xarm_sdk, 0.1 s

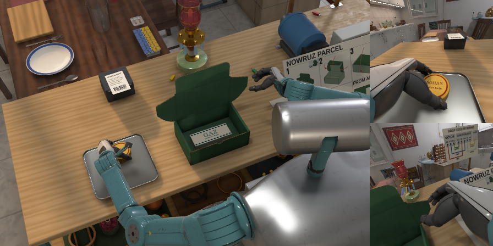R 567 -145 236, 53 58 -62, 74 -67 0, 40, tips 15 19 124, 21 74 126, 4 74 125. L 637 367 29, 26 -51 -82, -89 -46 0, 87, tips 15 2 125, 21 -99 126, 4 -101 125. Base. Camera -350 465 1367, 59 -22 -78, -39 -92 -4
right.set_servo_cartesian([567.4, -144.8, 236.3, -179.6, -52.0, 47.3])
right.set_gripper_position(355)
right.move_thumb(15.2, 19.1, 124.3)
right.move_index(21.0, 73.9, 125.6)
right.move_middle(4.2, 74.4, 125.1)
left.set_servo_cartesian([637.3, 366.9, 28.6, 179.9, -35.1, -62.7])
left.set_gripper_position(766)
left.move_thumb(15.3, 1.7, 125.3)
left.move_index(21.1, -99.1, 126.0)
left.move_middle(4.2, -100.6, 125.5)
base.move(0.0, 0.0, 0.0)

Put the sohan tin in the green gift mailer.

right.set_servo_cartesian([567.5, -145.1, 236.2, -179.6, -52.0, 47.3])
right.set_gripper_position(354)
right.move_thumb(15.3, 18.3, 125.1)
right.move_index(21.0, 73.3, 125.4)
right.move_middle(4.3, 74.6, 125.1)
left.set_servo_cartesian([637.2, 367.1, 28.5, 179.9, -35.1, -62.6])
left.set_gripper_position(771)
left.move_thumb(15.3, 5.7, 124.3)
left.move_index(21.1, -99.2, 125.0)
left.move_middle(4.2, -99.6, 125.5)
